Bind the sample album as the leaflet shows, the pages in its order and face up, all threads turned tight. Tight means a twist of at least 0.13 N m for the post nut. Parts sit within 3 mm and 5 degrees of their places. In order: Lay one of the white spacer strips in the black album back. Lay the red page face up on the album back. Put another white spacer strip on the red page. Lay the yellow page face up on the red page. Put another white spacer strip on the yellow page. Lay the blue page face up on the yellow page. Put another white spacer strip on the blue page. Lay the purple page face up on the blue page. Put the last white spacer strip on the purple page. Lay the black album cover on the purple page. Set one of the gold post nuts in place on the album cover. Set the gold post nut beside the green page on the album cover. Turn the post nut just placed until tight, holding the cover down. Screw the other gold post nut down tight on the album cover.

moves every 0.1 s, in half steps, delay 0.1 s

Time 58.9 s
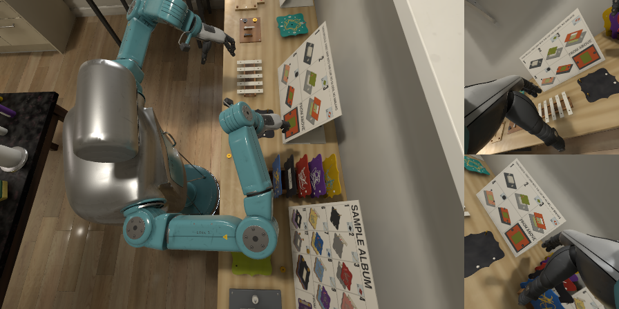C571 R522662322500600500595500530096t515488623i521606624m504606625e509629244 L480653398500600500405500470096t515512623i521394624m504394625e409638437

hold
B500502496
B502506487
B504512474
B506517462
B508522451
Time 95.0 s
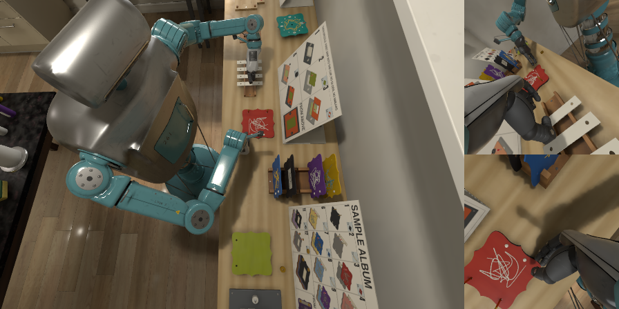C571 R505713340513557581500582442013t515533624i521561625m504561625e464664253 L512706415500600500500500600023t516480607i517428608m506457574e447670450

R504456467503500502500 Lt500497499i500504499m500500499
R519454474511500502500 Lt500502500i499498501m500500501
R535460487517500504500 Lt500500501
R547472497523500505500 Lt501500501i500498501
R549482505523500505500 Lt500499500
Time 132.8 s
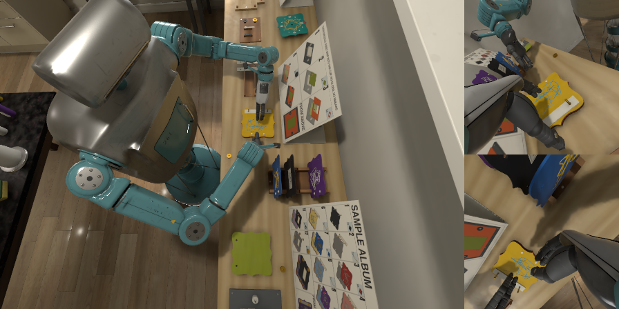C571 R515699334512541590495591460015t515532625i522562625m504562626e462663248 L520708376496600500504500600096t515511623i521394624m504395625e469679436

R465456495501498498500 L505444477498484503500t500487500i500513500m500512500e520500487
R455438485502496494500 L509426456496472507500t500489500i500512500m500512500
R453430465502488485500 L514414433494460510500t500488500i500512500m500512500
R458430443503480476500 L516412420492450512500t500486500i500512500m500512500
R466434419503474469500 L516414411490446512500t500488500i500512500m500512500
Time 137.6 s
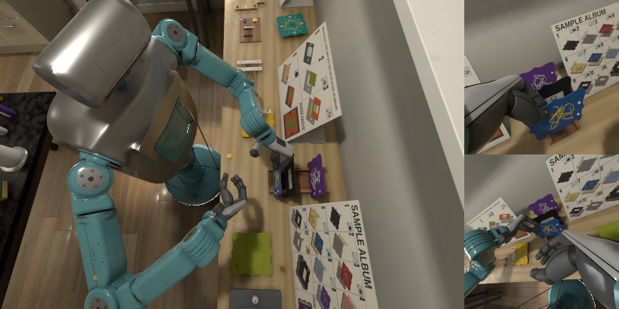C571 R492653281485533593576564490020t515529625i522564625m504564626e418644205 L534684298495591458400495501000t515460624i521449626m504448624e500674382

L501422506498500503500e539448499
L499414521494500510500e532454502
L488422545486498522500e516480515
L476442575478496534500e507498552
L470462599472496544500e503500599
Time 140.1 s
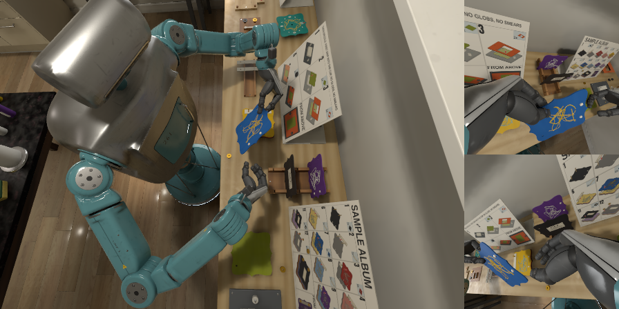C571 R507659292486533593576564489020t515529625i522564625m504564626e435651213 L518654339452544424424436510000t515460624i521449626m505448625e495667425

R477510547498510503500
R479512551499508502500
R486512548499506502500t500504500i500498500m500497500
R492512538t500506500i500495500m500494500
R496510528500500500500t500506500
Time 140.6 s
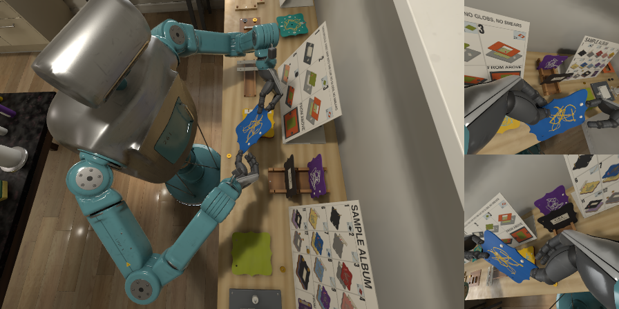C571 R503662304492534594574565483019t515530625i522564625m504564626e437653215 L518654339452544424424436510000t515460624i521449626m505448625e495667425

R498506518t500505500i500495500m500494500
Rt500505500i500495500m500494500
R501502503t500505500i500495500m500494500
Rt500505500i500495500m500494500
R500500500t500505500i500495500
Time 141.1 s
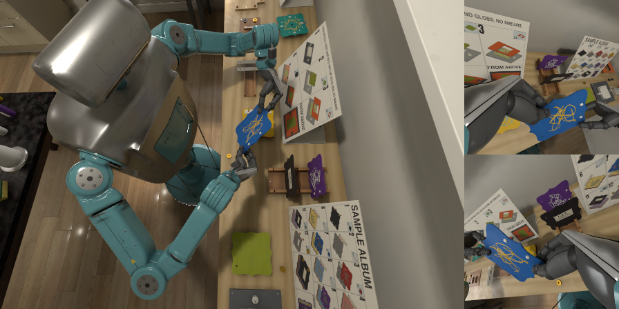C571 R502663308492534594574565483002t515538625i522556625m504554626e439654217 L518654339452544424424436510000t515460624i521449626m505448625e495667425

Rt500507498i499496499m500497498
Rt502521491i498489494m500493495
Rt504533483i498481490m500488493
Rt505536480i498479488m501486492
Ri499478489
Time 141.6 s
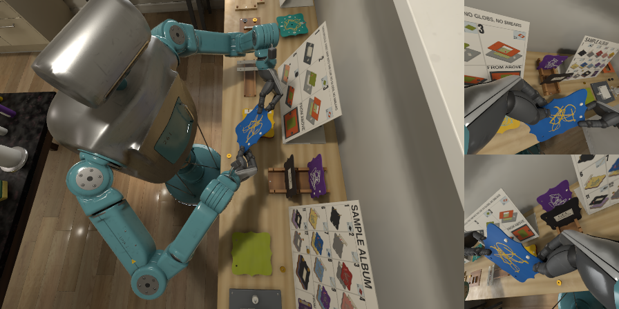C571 R502663308492533594574565483000t515541624i520553625m503553626e439654217 L518654339452544424424436510000t516459624i521449626m505448625e495667425

L500498500
Ri498479489
hold
Lt502482492i499514494m500505497
Lt499500500i500501500m500501500
Lt500501500i499499500m500499500
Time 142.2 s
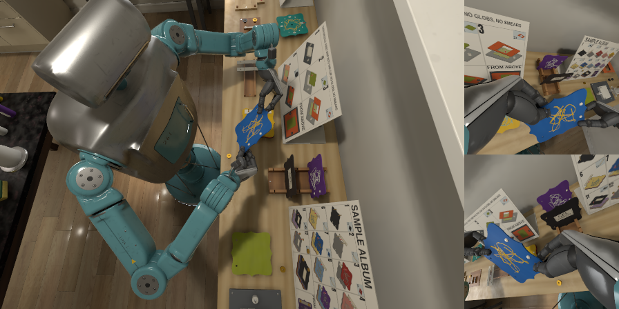C571 R502663308492534594574565483000t515542624i521552625m501552625e439654217 L518654339452544424424436510000t517460624i524449626m505448625e495667425

Lt499501500i497498500m500498500
Lt500501500i500495501m500497500
Lt500501499i500495500m500497500
Lt500507499i500486499m500491500
Lt500510500i500482498m500490501
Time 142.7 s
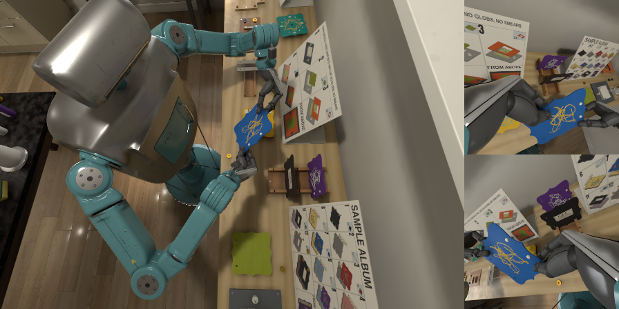C571 R502663308492533594574565483000t515542624i521552625m501552625e439654217 L518654339452544424424436510003t516464624i522447626m505445625e495667425

Rt504534480m504486492 Lt500508501i499486498
Lt500503500i500494499
Li500501501
Lm499499500
hold
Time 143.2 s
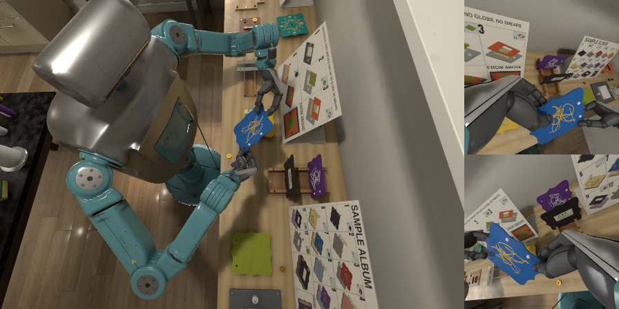C571 R502663308492534594574565483000t515542624i521553625m503552625e439654217 L518654339452544424424436510022t516471624i521433625m505435626e495667425

Li500501500
hold
L501500503
L507494512
L515488521
Rt503534481 L522484536499502497500
L526484548502506494500
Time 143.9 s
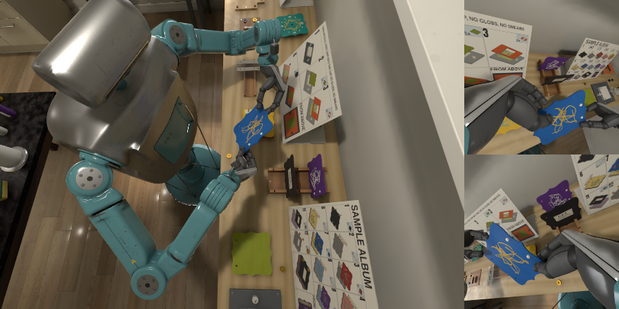C571 R502663308492534594574565483000t515542624i521553625m503552625e439654217 L520652342452544424424436510022t516471624i521434626m504435626e495666426

R501502503 L527498558505514484500
R500506507501502503500 L522516562508524469500
R502516523503508514500 L517532566510532459500
R504532543506514525500 L516542567512538455500
R505550563508518536500 L515548569514542452500
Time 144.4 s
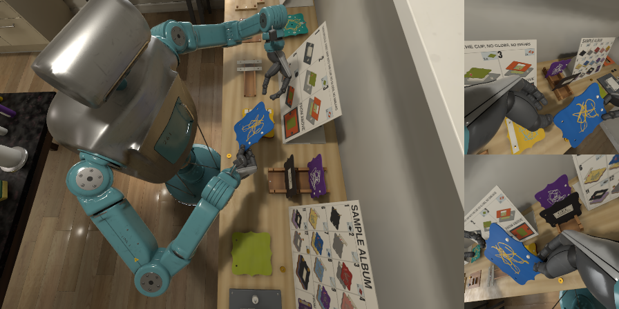C571 R502666311493532595569570481000t515542624i521553625m503552625e440655218 L526656359451560437414455523022t516471624i521434626m504435626e490663435

R507564578511524545500 L514550568513542449500e455512530
R508568588514528549500 L511550569513542449500e451516525
R507570590513528551500 L509550568515542450500
R505570589513528551500 L511550569515542450500
R506568584512526548500 L509550568513542449500
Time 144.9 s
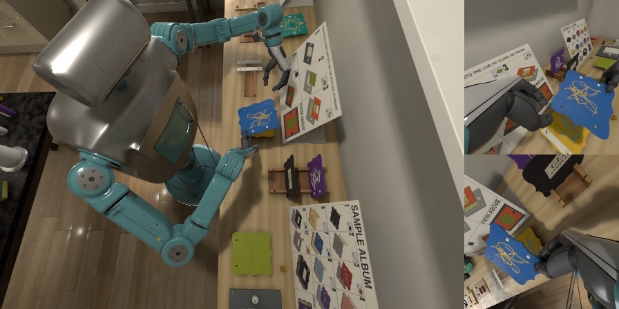C571 R504682333504520598528594479000t515542624i521553625m503552625e451665234 L530670378466586463416489553022t516471624i521434626m504435626e478665444

R504566569509522539500 L508552569513542449500
R503562547506516528500 L508552569515542450500
R501560524505508515500 L507554566515540455500t499506501i500495500m500495500
R501556510 L507558559512536458500
R501544503500502500500 L506562546510528466500
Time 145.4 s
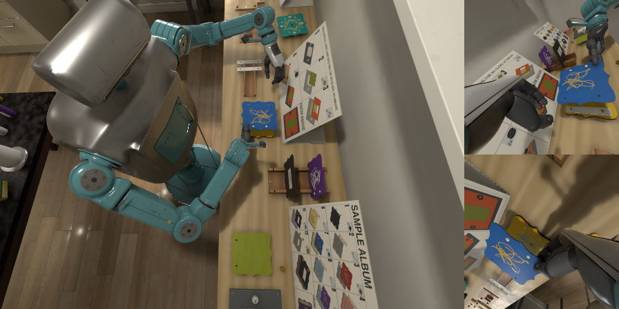C571 R506699346513516598499599484000t515542624i521553625m503552625e453674249 L533685396497598481442514580026t515474624i521432626m504432626e463671446

R500530500t502534481 L503564528507518478500t500502500
R501518498 L501558513504510490500
L500544504502504497500
L500526500
hold
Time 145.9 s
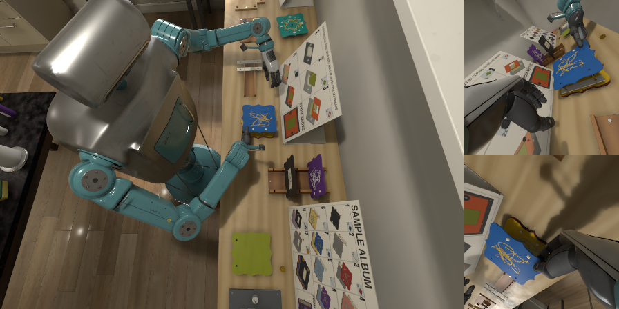C571 R506705346513516598499599484000t514542624i521553625m503552625e451677250 L534699402508598484454518587032t515477625i521429626m504430626e455676443

L500502500
R500500500
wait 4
R499504502501500498500
R496508502500500496500
R496512502499502494500
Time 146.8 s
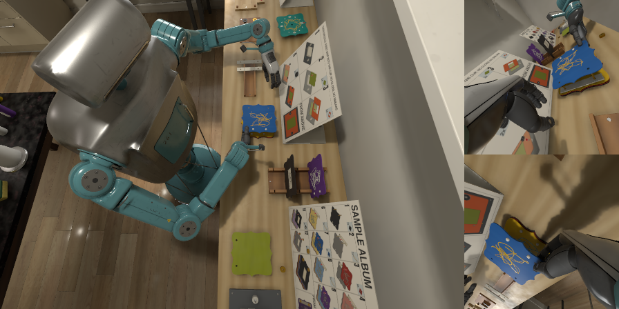C571 R506706347514516598500599484000t514542624i521553625m503552625e451677250 L534699402508598485454518587032t515477625i521429626m504430626e455677443

R497514505497502493500
R497516505494502494500
R498514503493500496500
R499510502492500497500
R499506502493500500500
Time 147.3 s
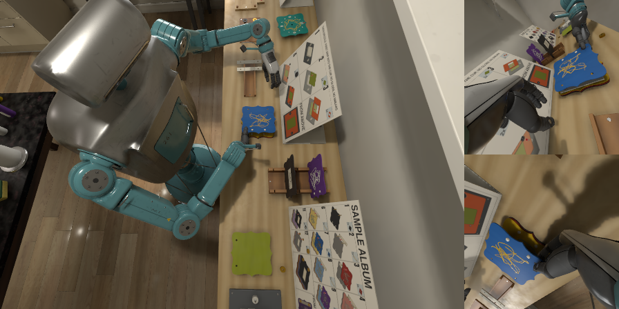C571 R505709347515519597505598480000t514542624i521553625m503552625e450678251 L534699402508598485454518587032t515477625i521429626m504430626e455677443

R499502502t501534482i499478488m503485492
hold
hold
hold
hold
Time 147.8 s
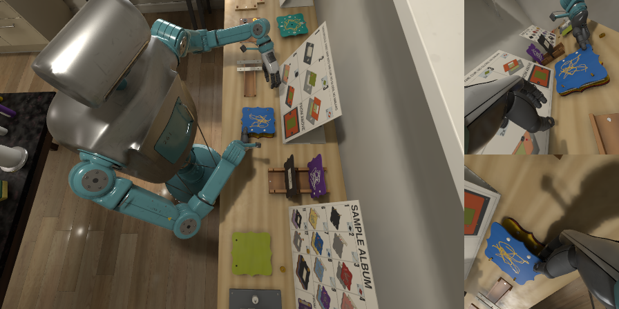C571 R505710348515522596504597477000t514541624i520552625m502551625e450678251 L534699402508598485454518587032t515477625i521429626m504430626e455677443

hold
Lt500501500i499498500m500500499
Lt500508502i499490502m501510493
Lt500521501i497477501m501522477
Lt500529499i495471498m502524462
Lt500527497i495476496m502515462
Li497486497m502506475
Lm500502489
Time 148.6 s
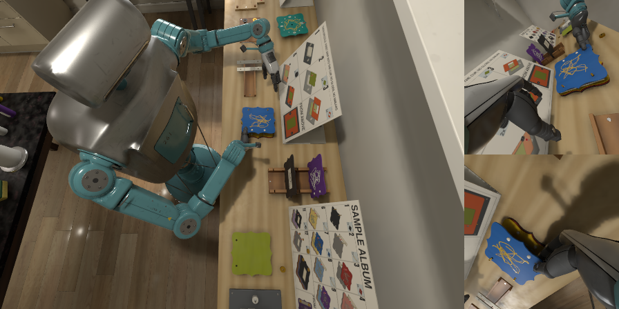C571 R505710348515522596504597477000t514541624i520552625m502551625e450678251 L534699402508598485454518587061t515504625i516400625m506455589e455677443

Lm500501494
Lt501501500m500500495
R500500500497500501500t500519492i500489495m502492496 L498500503502502501500t501491501i500505501
R500500500493500500500t501500500i500499500m500499500 L494502510502504501500t500489502i499511502
R502500501485502502500t500499500i500501500m500501500 L485502524503510499500t500487501i500512501
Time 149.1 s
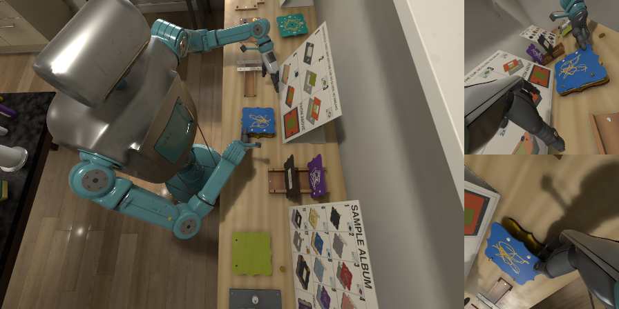C571 R505710348515522596504597477000t514541624i520552625m502551625e451678252 L534699402508599485454517587070t515511623i516395624m506457574e455677443

R501500503475502503500t500499500i500501500m500502500 L476504537504516500500t500490501i500513496
R500498504466502505500t499499499i500502499m500502499 L472506548508520503500t500494500i500512491
R499498502463504505500t499498499i500502499m500503499 L467508555508522503500i500512484
R499498497468504506500t500493500i500508500m500509500 L466508557508522503500t500500497i501511486
R497500493473502504500i501508501m501508500 L466508557508522503500t500497494i501510491
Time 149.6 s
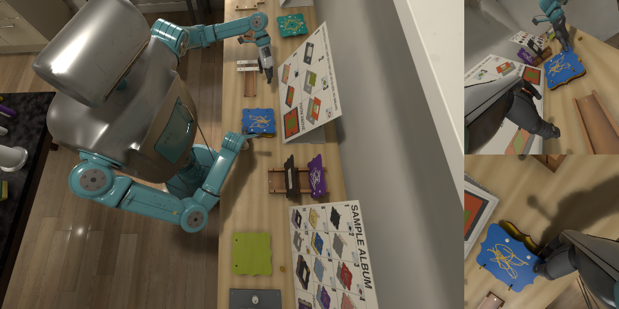C571 R505711348516545588501589455002t514538624i520555624m502554625e458673257 L527701413505599489467512594043t515496625i515418616m506457574e452673447

R497500486482500503500t501496500m502505500 L466506557510524504500t500491487i500503497
R495500478490500501500t501499500m502501500 L465506558510524504500t500489483i500503499
R495498471 L465506556508524503500t500490487i500503500
R494492468i500499500 L465508556508522503500t501491493
R494480465i500498500 L469510552508520503500t500500501i501504499
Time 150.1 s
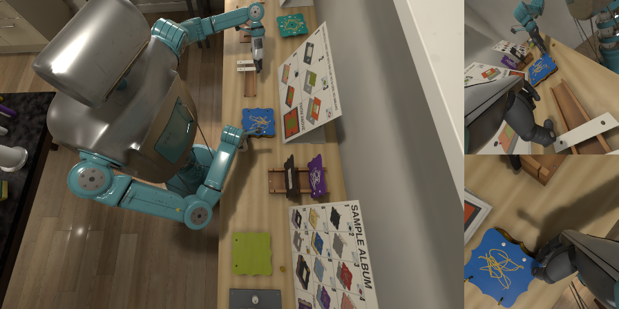C571 R504711343516557580499582442015t515532624i521563625m504562625e461670257 L518703428502600495488505599027t516484609i516427607m506457574e449668451

R495466463 L476514542508516503500t501493498i502509497m500500498e491476518
R504460467503500502500 L483514527506512502500t501497499i500500501m500500501e492476516
R519460474511498505500 L490514515t500495497i500503500m500500499e496486510
R537468483518498505500 Lt500499500i499495502m500500501
R552482493523498505500 L499504502
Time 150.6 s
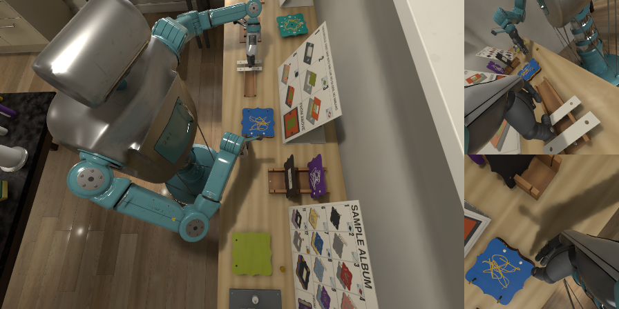C571 R505702334515555582498584445014t515532624i521561625m504561625e460667249 L512706438500600500501500600018t517477606i517432607m506457574e447663455

R552492497523498505500
R540496500517498504500 L500502500500502500500i500499500
R523498501511498502500 L500500500
R509500501504500500500
hold
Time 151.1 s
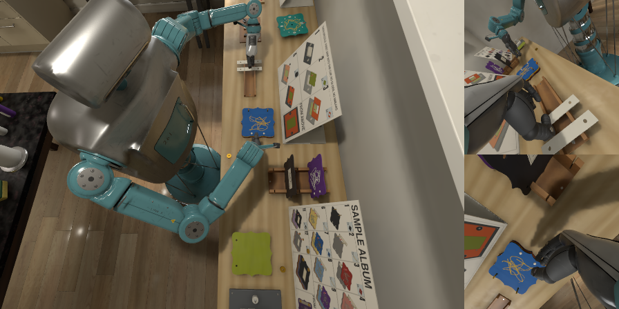C571 R515699334512541591495591459014t515532624i521561625m504561625e461666249 L512707438500600500502500600019t517477607i517429608m506457574e447663455

R500500500
hold
hold
L500510500
L500520500
L500534500
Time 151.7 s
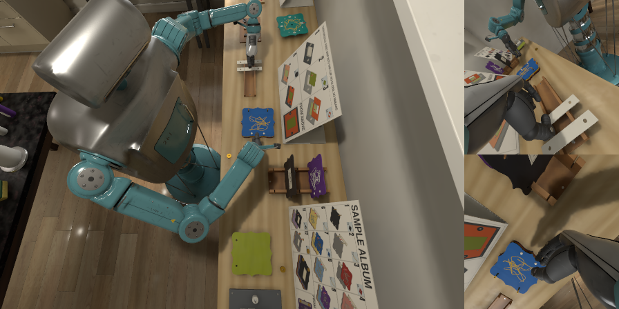C571 R516699334512540591495591460014t515532624i521561625m504561625e461666249 L512707438500600500502500600019t517477607i517429608m506457574e447664455

L500542500
L500542500
L499536497t501497500i500503500
L500526500t501495500i500505500
L500516500
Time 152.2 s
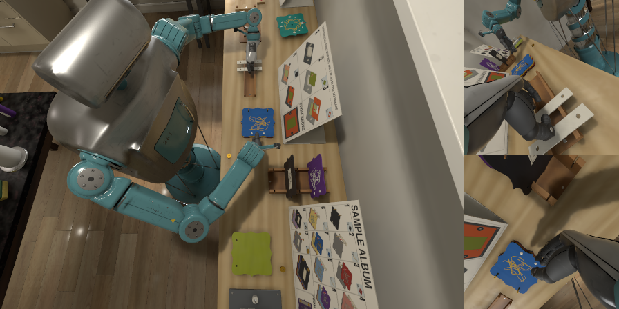C571 R516699334512541591495591460014t515532624i521561625m504561625e461666249 L512717438500600500502500600018t517476607i517430608m506457574e447666453

L500508500i501505500
Li501505500
Lt500499500i501505500
Lt500498500i500505500
Lt500497500i500505500
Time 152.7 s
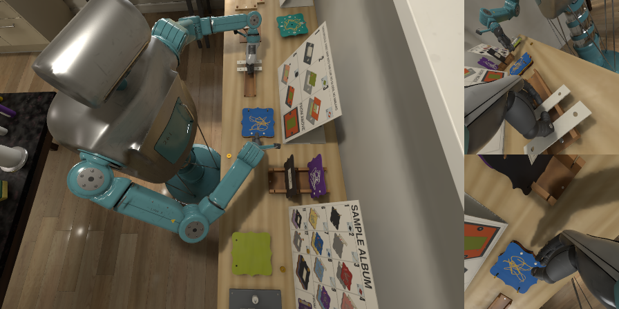C571 R516699334512540591495591460014t515532624i521561625m504561625e461666249 L512719438500600500502500600010t517472607i518437608m506457574e447667453

Lt500500499i500501499
Lt500498498i500503498m500500499
Lt501497498i501503498m500500497
Lt501496498i501504498
Lt500495498i501505498m500500497
Li501506497m500500497
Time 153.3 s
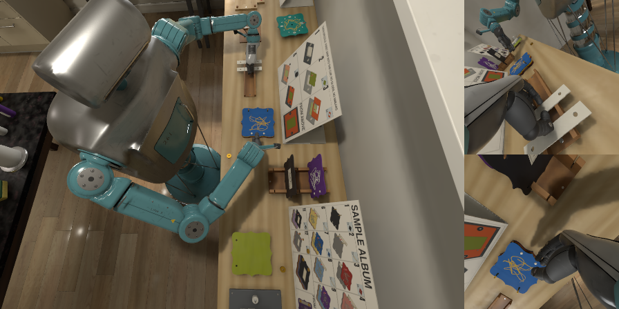C571 R516699334512540591495591460014t515532624i521561625m504561625e461666249 L512719438500600500502500600008t518471607i518438608m506456571e447667453

Li501507497m500500497
hold
L500496500t500495497m500500497
L500486500
L502474494
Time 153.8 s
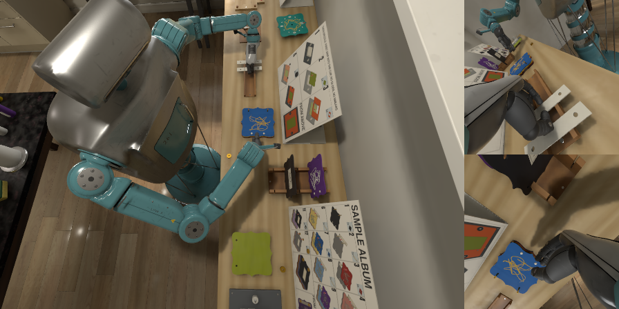C571 R516699334512540591495591460014t515532624i521561625m504561625e461666249 L512718438500600500501500600008t518470607i518438608m506456567e447667453

L502464485m500500497
L505462463
L509470430
L512480403m500499498
L514488385500502500500
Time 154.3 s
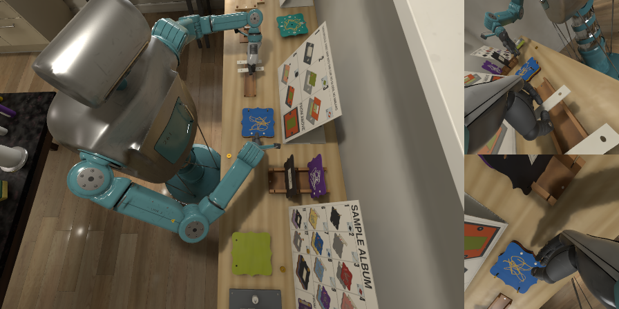C571 R516699334512541591495591460014t515532624i521561625m504561625e461666249 L513710427500600500502500600008t518470607i518438608m506456564e447666453

L516494378
L519494374497502501500
L517494373497502501500
L516494375498502499500
L515498387
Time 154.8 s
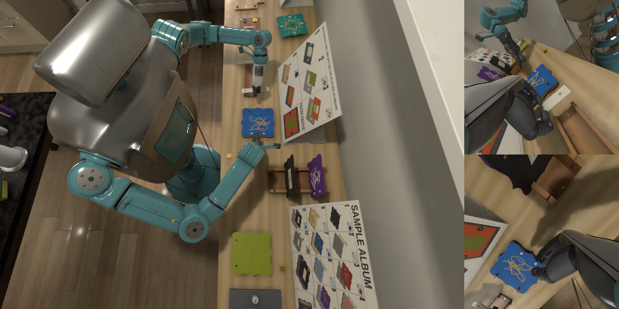C571 R516699334512541591495591460014t515532624i521561625m504561625e461666249 L518708395499600501504499600008t518470607i518438608m506455562e458670449

L514502404
L508508432
L505510463
L502508485498502499500
hold
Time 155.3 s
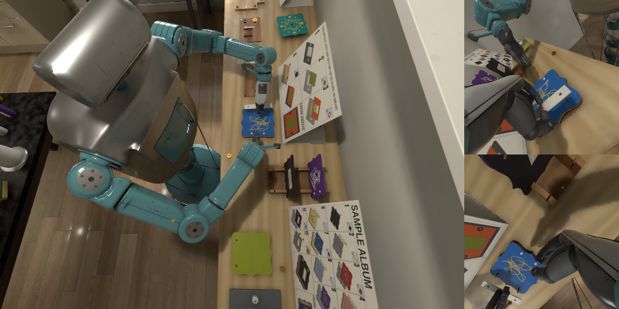C571 R516699334512541591495591460014t515532624i521561625m504561625e461666249 L520709376500600501504499600008t518470607i518438608m506455562e468675441

L501502498
hold
hold
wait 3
L500502500501500503500
L502508501500500504500
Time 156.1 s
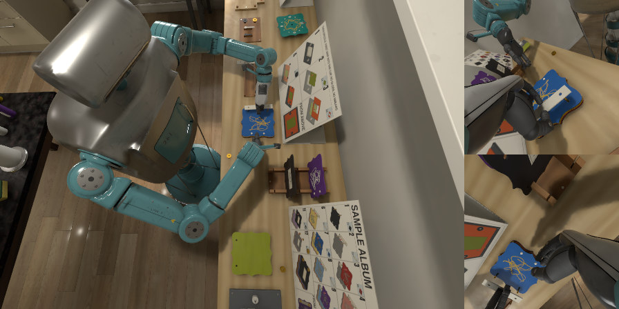C571 R516699334512540591495591460014t515532624i521561625m504561625e461666249 L520710376500600500505500600008t518470607i518438608m506455562e468675440

L502514501500502507500
L500518500499504509500
L500518500t498495497
L500518500500500504500
L500516500501500503500
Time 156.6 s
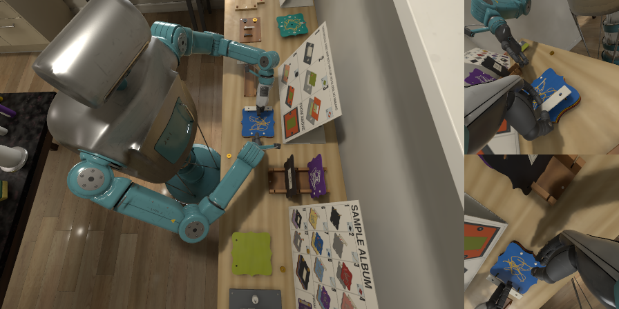C571 R516699334512541591495591460014t515532624i521561625m504561625e461666249 L520714376494600500506501600008t517470607i518438608m506455562e470676439

L500514500
L500510500
L500512500
hold
hold
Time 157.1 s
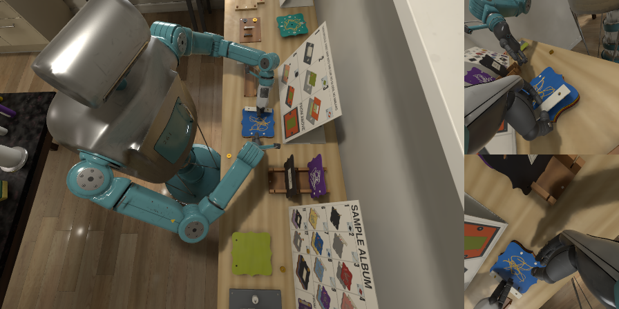C571 R515699334512540591495591460014t515532624i521561625m504561625e461666249 L520715376493600500506501600008t517470606i518437608m506455562e470677438

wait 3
L499506502
L499500502
L500492500
L500486500
L500484500
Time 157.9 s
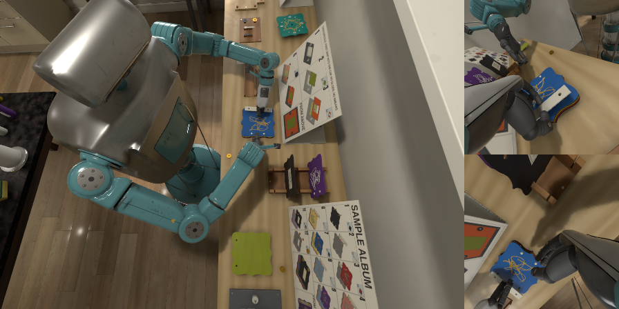C571 R516699334512540591495591460014t515532624i521561625m504561625e461666249 L520714376493600500506501600008t517470607i518437608m506455562e470676438

L500486500t500496498i501508496
hold
hold
hold
hold
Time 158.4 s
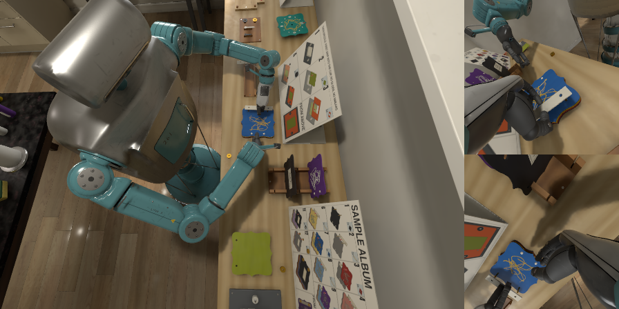C571 R516699334512540591495591460014t515532624i521561625m504561625e461666249 L520712376493600500506500600008t517470607i518438608m506455562e471676439

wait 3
L498502499500498500500
L498504499503494499500
L498510499503494499500
L498514499502496501500
L500516500500496500500
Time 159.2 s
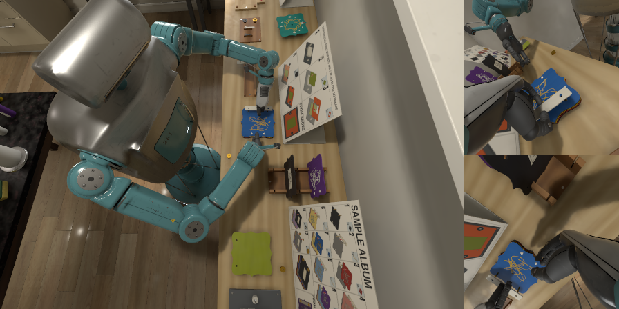C571 R516699334512540591495591460014t515532624i521561625m504561625e461666249 L520713376493600501503499600008t517470607i518438608m506455562e470676439

L500514500
L500512500
L500508500
hold
hold
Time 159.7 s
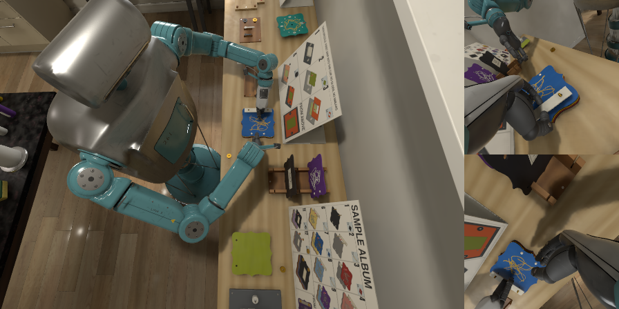C571 R516699334512540591495591460014t515532624i521561625m504561625e461666249 L520716376493600501502499600008t517470607i518438608m506455562e469677438

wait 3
L500504500
L500506500t500496498i501506497
L500508500t500499499i500502499
L500508500t500501500i500499500
L500506500t500502500
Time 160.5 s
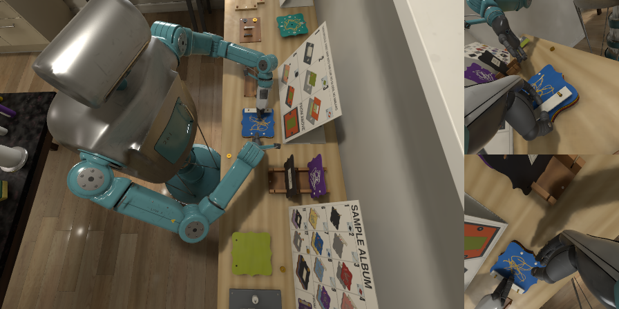C571 R516699334512540591495591460014t515532624i521561625m504561625e461666249 L520718376493600501502499600008t517470607i518438608m506455562e468677438

L500500500t500503500i500498500
L500490500t499505500i499494500m500501503e500502496
L500478500t500504500i499493500m500501506
L500466500
L500458500t501501499i500498499m500500506
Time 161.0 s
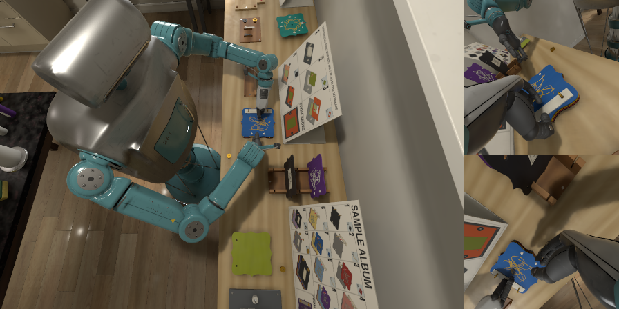C571 R516699334512540591495591460014t515532624i521561625m504561625e461666249 L520716376494600501502499600015t516475607i517432608m506456565e468677438

L500462500m500500506
L500472500m500500505
L500486500
L500496500m500500502
hold
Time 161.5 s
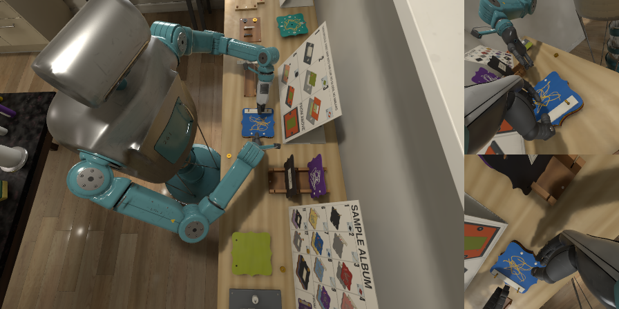C571 R516699334512540591495591460014t515532624i521561625m504561625e461666250 L520708376494600501502499600017t517476606i517431607m506457573e470675439

hold
Lt500500502i500499503
Lt501505509i499492511m499499511
Lt502518516i501478517m498491531
Lt499530515i503471513m498462547
Lt498530508i504477506m498440538
Li504488501m500446520
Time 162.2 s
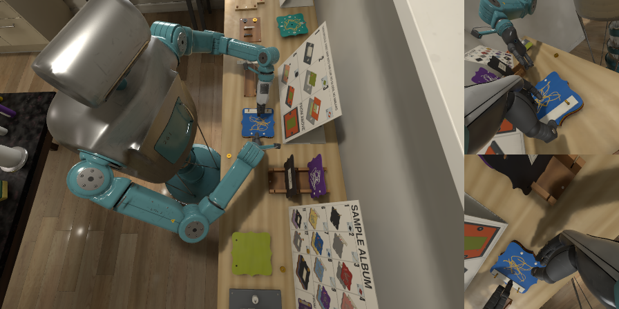C571 R516699334512540591495591460014t515532624i521561625m504561625e461666250 L520708376493600501502499600048t518492622i517409624m505448606e471675439

Lt498509499i502494500m501473503
Li501497499m500489499
hold
Lm500497500
hold
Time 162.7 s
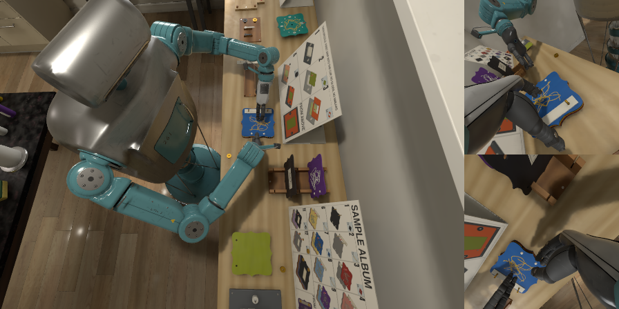C571 R516699334512540591495591460014t515532624i521561625m504561625e461666250 L520708376493600501502499600096t515512623i521398625m504395625e471675439

hold
R490490501t500497500i500503500m500503500 L501486498t500491502i500501500m500505500
R479474499 L504468493500498500500t500485502i500507500m500511500
R465454495499498497500 L515446481498488503500t500485501i500508499m500512500
R455440485500494496500 L525432464497478505500t500489500m500512500
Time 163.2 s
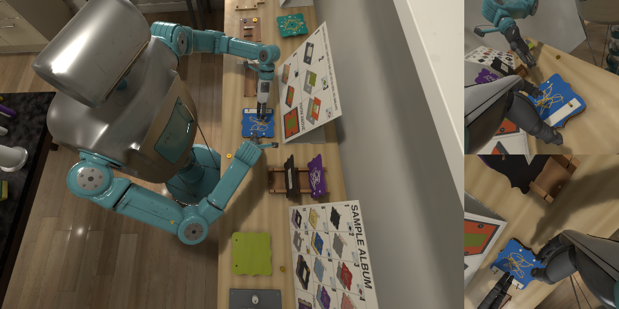C571 R513696334512541591495591460018t515530624i521564625m504564625e460666248 L521704375493600501500499600084t515502625i521404627m504401625e472674439

R453432465501488487500 L540424445496466507500t500491499i501507499m500512500
R460430444503482476500 L550422430495458508500t500489500i500511500m500512500
R467432422504476467500 L555422421492452509500t500488500i500513500m500512500e564502437
R472436406505470463500 L555424421491450511500t500488500i500512500m500512500
R474438400505468458500 L556430420491450511500t500490500i500512500m500512500
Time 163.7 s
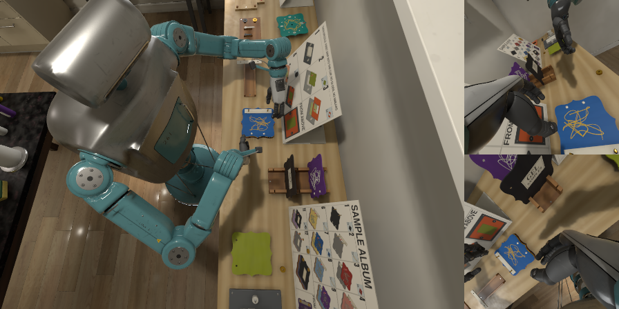C571 R502678320507537593520591463020t515529624i521564625m504564625e454661233 L532684358487599492465503594051t515486625i521419625m504419625e486673429

R474438400505468458500 L557438418492450509500t500491500i500512500m500512500
R475438401505468458500 L559454414490448508500t500491500i500512500m500512500
R477436402505468458500 L561468411489444510500t500491500i500505500m500505500
R476440407506468461500 L563480409489444510500t500496500i500505500m500504500
R478446415504472464500 L564486408491442511500t500500499i500501500m500501500
